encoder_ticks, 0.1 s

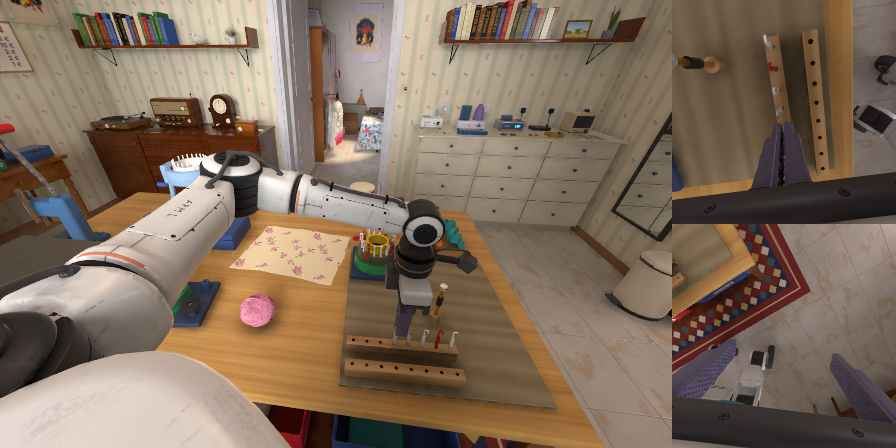R joints 129 46 -101 93 -62 107 -132, 433 -250 383, 0 0 -100, 0 -100 0, 128. L joints 92 45 -103 96 90 -79 1, 485 229 92, 0 0 -100, -77 -64 0, 3. Torso joints 380. Base. Head 46 32. Camera 133 64 571, 59 61 -52, 72 -70 0
3519,2573,904,3101,1346,3262,548,128,3097,2557,879,3140,3076,1153,2056,3,380,0,0,2048,2568,2407

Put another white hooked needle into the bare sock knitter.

3522,2570,906,3097,1348,3266,548,128,3158,2596,883,3173,3116,1110,2058,0,377,0,0,2048,2567,2408
